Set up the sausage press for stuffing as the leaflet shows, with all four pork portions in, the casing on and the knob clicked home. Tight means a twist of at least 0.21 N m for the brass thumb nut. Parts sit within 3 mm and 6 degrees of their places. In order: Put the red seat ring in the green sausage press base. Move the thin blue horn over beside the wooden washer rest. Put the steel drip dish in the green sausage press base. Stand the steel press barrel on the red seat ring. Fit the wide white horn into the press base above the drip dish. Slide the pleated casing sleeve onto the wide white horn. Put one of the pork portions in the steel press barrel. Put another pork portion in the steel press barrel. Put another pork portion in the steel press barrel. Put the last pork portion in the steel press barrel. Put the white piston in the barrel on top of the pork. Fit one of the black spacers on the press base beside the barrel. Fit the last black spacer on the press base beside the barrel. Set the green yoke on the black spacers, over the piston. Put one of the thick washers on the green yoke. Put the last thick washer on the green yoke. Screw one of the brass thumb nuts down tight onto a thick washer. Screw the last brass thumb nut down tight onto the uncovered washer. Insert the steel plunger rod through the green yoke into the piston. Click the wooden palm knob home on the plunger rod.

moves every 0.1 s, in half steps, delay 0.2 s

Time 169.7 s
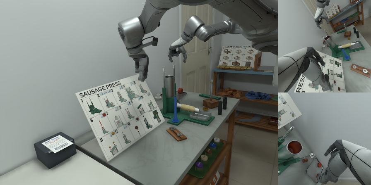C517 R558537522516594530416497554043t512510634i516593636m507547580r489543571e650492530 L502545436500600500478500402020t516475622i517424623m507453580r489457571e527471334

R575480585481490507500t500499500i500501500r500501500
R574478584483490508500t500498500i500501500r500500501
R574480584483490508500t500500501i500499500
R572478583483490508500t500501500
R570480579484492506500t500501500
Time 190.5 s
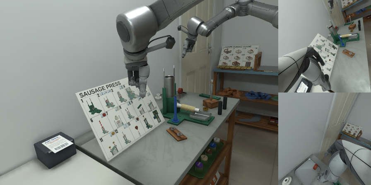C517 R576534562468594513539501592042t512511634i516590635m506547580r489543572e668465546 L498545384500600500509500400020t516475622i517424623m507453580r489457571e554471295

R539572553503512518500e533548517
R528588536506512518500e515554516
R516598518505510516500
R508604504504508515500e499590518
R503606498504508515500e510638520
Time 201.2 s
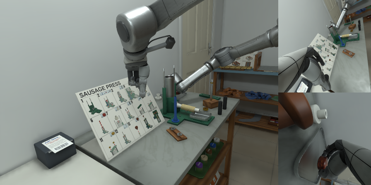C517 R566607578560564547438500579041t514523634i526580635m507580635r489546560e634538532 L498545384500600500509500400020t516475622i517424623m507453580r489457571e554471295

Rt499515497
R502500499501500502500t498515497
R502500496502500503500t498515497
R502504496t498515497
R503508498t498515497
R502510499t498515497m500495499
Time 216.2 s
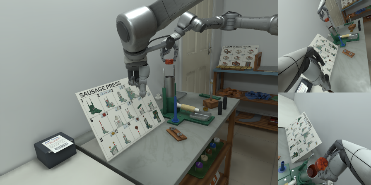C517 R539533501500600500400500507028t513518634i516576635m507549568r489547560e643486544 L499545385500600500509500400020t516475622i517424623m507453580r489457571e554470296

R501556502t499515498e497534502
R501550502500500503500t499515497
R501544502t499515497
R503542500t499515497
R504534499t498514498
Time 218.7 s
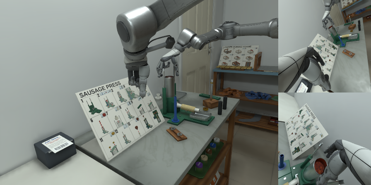C517 R539554502499600499400499507091t509495634i523604637m505600636r489545567e643500545 L499545385500600500509500400020t516475622i517424623m507453580r489457571e554471296

R504496499t500501501i501501500m500497500
R506484501t501505501i500495501m500492500
R504468502t501509501i500492501m500489500
R502454503t502510501i500490500m500489500
R505446506500498500500t501507500i500490499m500489500
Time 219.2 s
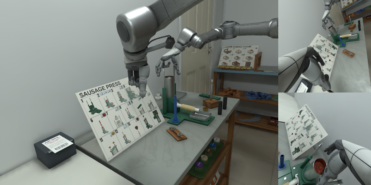C517 R539552502499600499400499507098t509492634i525608636m506606635r489544571e643499545 L499545385500600500509500400020t516475622i517424623m507453580r489457571e554471296

R511444517i500491499m500489500e512460503
R515442532503496500500t501502498i500491500m500489500e518456504
R522442551504494499500t501506499i501491500m500489500
R529442566504490499500t501509500i500489500m500494500
R530444578506490501500t502510500i500489500m500495500
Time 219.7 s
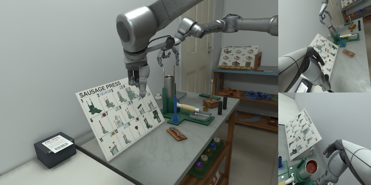C517 R541538507499600501400499505072t511503634i525593635m506588636r489544571e646490546 L499545385500600500509500400020t516475622i517424623m507453580r489457571e554470296

R530452583506488501500t502511500i500495500m500496500
R522474587507486502500t502511500i500496500
R512504590508486501500t500503500m500497499
R499542577508486501500t500506500i500494500m500496499r500500498e504520505
R487570561508488501500t500501500i500499500m501500500r500499500
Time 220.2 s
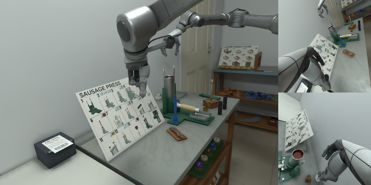C517 R547528529497600506400498493047t513518634i525582635m506580635r489544571e659483549 L499544385500600500509500400020t516475622i517424623m507453580r489457571e554470296

R481586548507488499500t500501500m500501500
R480592539506490501500t500501500r500500501
R480592536507490502500m500501500
R480592536507490502500
R480592536507490502500e465550491
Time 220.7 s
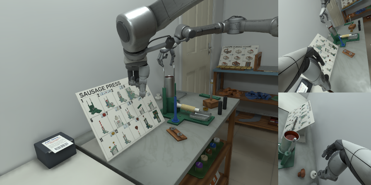C517 R542548544497599512402499482044t514520634i525580635m506580635r489543571e657492550 L498545385500600500509500400020t516475622i517424623m507453580r489457571e554471296

R479592534507490502500
R477592536507490502500
R477592536507490502500
R480586533507492502500
R482580529507492502500
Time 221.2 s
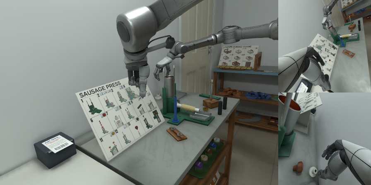C517 R535574555495598517404500472043t514521634i525580635m507580635r489544571e649506547 L499545385500600500509500400020t516475622i517424623m507453580r489457571e554470296

R486570524506494501500
R489560519504496502500
R494546512
R498532507501498502500e478518484
R501520504
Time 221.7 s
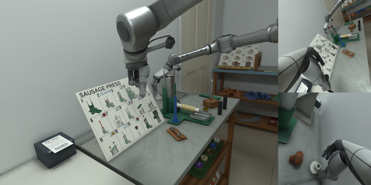C517 R531593562493598520406500466043t514521634i525580635m507580635r489544571e640520541 L498545385500600500509500400020t516475622i517424623m507453580r489457571e554470296

R501512502
R503506500
R503504500
hold
hold
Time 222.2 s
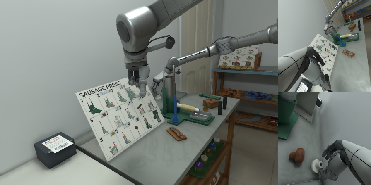C517 R530598563492598521406500465043t514521634i525580635m507580635r489544571e637523539 L499545385500600500509500400020t516475622i517424623m507453580r489457571e554470296

hold
hold
hold
R504496499
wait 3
R503510500
R500520503
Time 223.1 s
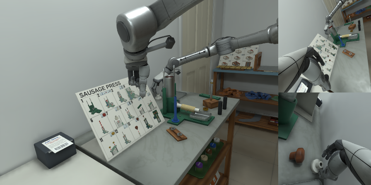C517 R530598563492598521406500465043t514521634i525580635m507580635r489544571e637523539 L499545385500600500509500400020t516475622i517424623m507453580r489457571e554471296

R498526504501500502500
R501522504
R502516503
R501510502
R503504500
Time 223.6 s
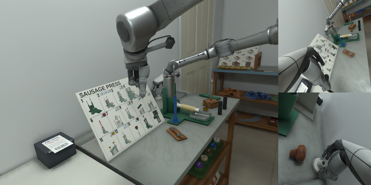C517 R530603564492597521406500465043t514521634i525580635m507580635r489544571e635526537 L498545385500600500509500400020t516475622i517424623m507453580r489457571e554471296

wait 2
R504498499
Rt500501500i500498500m500499500
Rt501505500i500495500m500496500
hold
Ri500495500m500496500
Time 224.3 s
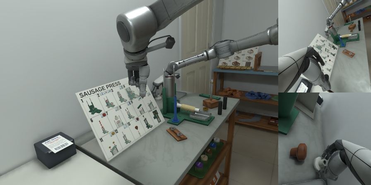C517 R530605565492597521406500465043t514521634i525580635m507580635r489544571e635528536 L499545385500600500509500400020t516475622i517424623m507453580r489457571e554471296

Rt501503500i500495500m500496500
Rt500503500i500495500m500496500
Rt501503500i500495500m500496500
Rt501503500i500495500m500496500
Rt501504500i500495500m500496500
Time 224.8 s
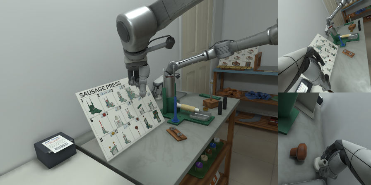C517 R530605565492597521406500465029t515527634i525572635m507574635r489544571e635528536 L499545385500600500509500400020t516475622i517424623m507453580r489457571e554471296

Ri500494500m500496500
Rt501504500i500494499m500496500
Rt501503500i500494499m500496500
Rt500499500i500499500m500495500
Rt500504499i499498499m500499499
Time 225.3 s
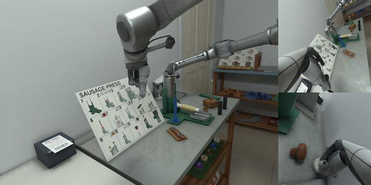C517 R529605565492597521406500465019t515531634i526564636m507568635r489544571e635528536 L499545385500600500509500400020t516475622i517424623m507453580r489457571e554471296

Rt501511497i499496498m500497498r500500498
Rt501514496i499495498r500500497
R504494499t501512497m500496498r500500497
R503480498t501511497i499494498m500495498r500500497
R503464498500502500500t501511498r500500497
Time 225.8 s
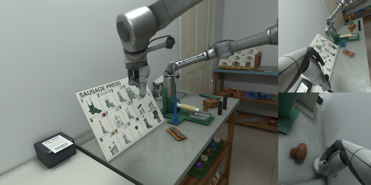C517 R530605565492597521406500465016t516533634i526563635m507567635r489544569e635528536 L499545385500600500509500400020t516475622i517424623m507453580r489457571e554471296

R504452492t501511497m499494498r500500497
R505442486500504500500t501511497r500501497
R506428475500510500500t501512496r500501497e520452522
R509420463500514500500t501513496i498493498m500493497r500501497
R510412451500518500500t501515496i498492498m500492497r500501497
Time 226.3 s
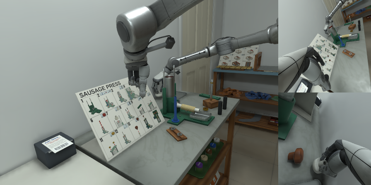C517 R530596563493597521406500467015t516533634i526563635m506567635r489544565e638522540 L499545385500600500509500400020t516475622i517424623m507453580r489457571e554471296

R513408445500520500500t501515496
R513408445500522500500t501515496r500501498
R511406446497522500500t501515496r500501499
R511406443497522500500t500515496
R511404443499522498500t500515496e494450499
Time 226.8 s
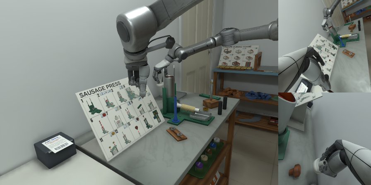C517 R532572551496597523401500484015t516534634i526563636m506566635r489546561e646508546 L499545385500600500509500400020t516475622i517424623m507453580r489457571e554471296

R511406443499522498500t500515495e489448496
R510406444499522498500t500515495e483448491
R510406444499520498500t500515495e480444488
R511406443499520498500t500515495
R511404443499522498500t500515496
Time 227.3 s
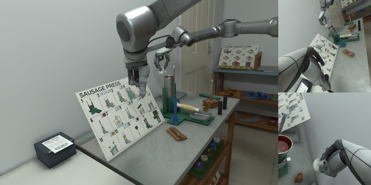C517 R535547535501597523400500505015t516534634i526563636m506566635r489546560e646495546 L499545385500600500509500400020t516475622i517424623m507453580r489457571e553470296

R513414439500524497500t500514496
R513442426500528497500t500514496
R514480418499530498500t500515495
R514526421499528498500t500515495
R512560435500522497500t500515495e453520476
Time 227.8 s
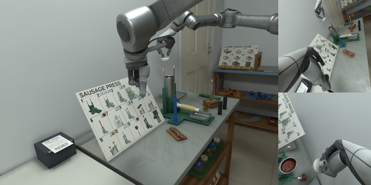C517 R538525519506597522404500527015t516534634i525563636m506566635r489546560e640482541 L499544385500600500509500400020t516475622i517424623m507453580r489457571e554470296

R510570451500516497500t500515496e458530479
R510562464500512500500t499515496e466534483
R508548478500508500500t499515496e480526490
R504538489t499515495
R503524495499502498500t499515495
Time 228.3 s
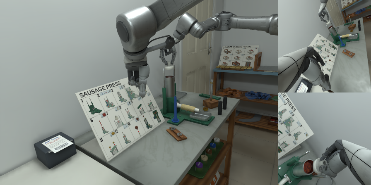C517 R540538503510597520411500545015t516534634i526563636m506566635r489546560e630486536 L498545385500600500509500400020t516475622i517424623m507453580r489457571e553470296

R503516498500502500500t499515495
R503506500t499515495
R503502500t499515495
Rt499514495
Rt499514496
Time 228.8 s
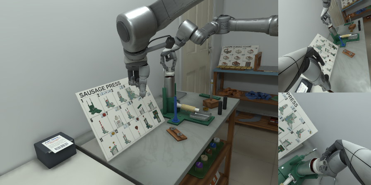C517 R540545501511597520412500547015t516534634i526563636m506566635r489546560e628490535 L498545385500600500509500400020t516475622i517424623m507453580r489457571e554471296

Rt499514496
Rt499515496
Rt499515495
Rt499515495
Rt498515495
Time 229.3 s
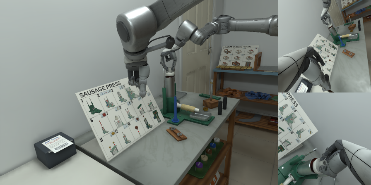C517 R540545501511597520412500547015t516533634i525562635m506566635r489546560e628490535 L499545385500600500509500400020t516475622i517424623m507453580r489457571e554471296

R503500498504500505500t498515496
R502502496506500508500t498515496
R501502494509500508500t498515496
R501502494509500508500t498515495
R502506496505500506500t498515495
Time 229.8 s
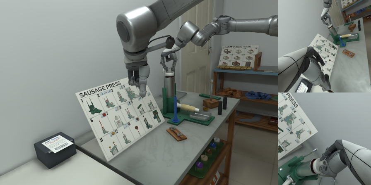C517 R540546500507597523412496547015t516533634i525562635m506566635r489546560e628491535 L499545385500600500509500400020t516475622i517424623m507453580r489457571e554471296

R503510498502500503500t498515495
R503510500t498515495
R503510500t498515495
R503508500t498515495
R503508500t498514495
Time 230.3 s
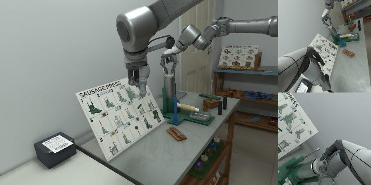C517 R539548500504596527412491547015t516534634i525562636m506566635r489546560e627493535 L499545385500600500509500400020t516475622i517424623m507453580r489457571e554471296

R503510500t498514495
R504510499t497514496
R504510499t497514496
R503508500t497514496
R503508500t497515495
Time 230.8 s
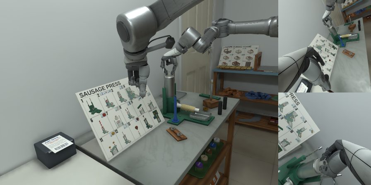C517 R540551500504596527412491547015t516533633i525562635m506566635r489546560e627495535 L499545385500600500509500400020t516475622i517424623m507453580r489457571e554471296

R503508500t497515495
Rt497515495
R503500500t497515496
Rt497514496
Rt497514496
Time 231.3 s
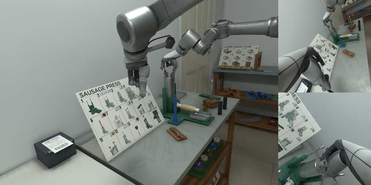C517 R539553500504596527412491547015t516533633i525562635m506566635r489546560e626497535 L499545385500600500509500400020t516475622i517424623m507453580r489457571e554471296

Rt498511497i499495498m500494497
R503498500t499504499i500498499m500498499
R503496500t500499500i500501500m500501500
R503494500
R503490498t500499500i500501500m500501500
R502478493i500501500m500501500
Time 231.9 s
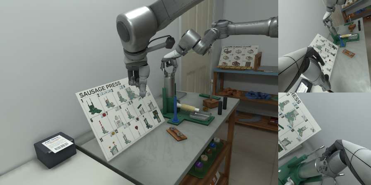C517 R539553500504596527412491547017t516532634i526563635m506567635r489546560e626497535 L499545385500600500509500400020t516475622i517424623m507453580r489457571e554471296

R503464490t500498500i500503500m500503500e495474494
R506454488500498500500t499494500i500509500m500507500r500499503 Le495500504
R512448486499494498500t498490500i500514500m500510500r500499506
R525452486498486497500i500512500r500499507
R537462489498478497500t499496500m500505500r500499506
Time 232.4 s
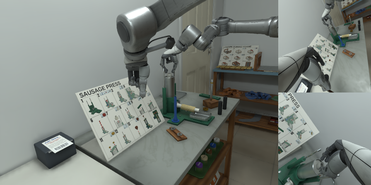C517 R540547498504596527412491546024t515529634i526567635m506571635r489546561e626492534 L498545385500600500509500400020t516475622i517424623m507453580r489457571e554471296

R548468490498470497500r500499505
R557474491495466497500r500498504
R559484492493464495500
R557494491495464494500
R554506491495464494500
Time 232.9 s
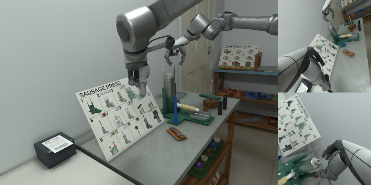C517 R549537495500597525403494525041t514522634i526579635m506579635r489544570e637486540 L499545385500600500509500400020t516475622i517424623m507453580r489457571e554470296

R552516492493464495500
R551526493493464495500
R551536493493464495500
R551540493493462495500
R549542495495462494500e555514518
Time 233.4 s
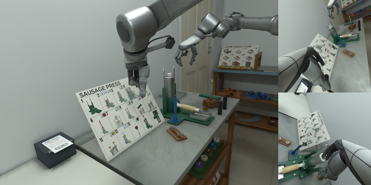C517 R563539492497598521400499492041t514522634i526579635m506579635r489543571e653488548 L499545385500600500509500400020t516475622i517424623m507453580r489457571e553470296

R549542495496464495500e547510511
R548540493495464497500
R549542492493464495500
R549542495493464495500
R549540495493464495500
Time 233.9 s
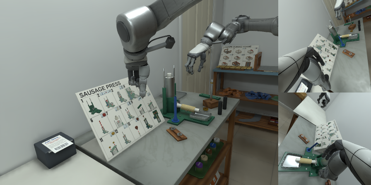C517 R575550490495599516409502458041t514522634i526579635m506579635r489543571e667492552 L499545385500600500509500400020t516475622i517424623m507453580r489457571e553470296

R548540493495464494500
R547540491495464494500
R548540493495464494500
R548540493496464495500
R548538493495464497500
